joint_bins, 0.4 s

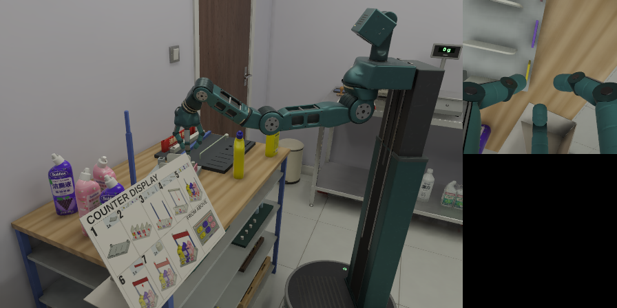R joints -13 78 46 -27 -92 -150, 707 81 208, -1 -6 -100, -89 45 -2, 37, tips 0 -27 153, 23 13 152, -23 13 153. Torso joints 572. Base. Camera 535 1276 718, 1 -91 -41, -100 -2 2

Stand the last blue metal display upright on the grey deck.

129 131 120 129 133 129 63 128 128 128 128 128 128 128 128 128 128 153 127 107
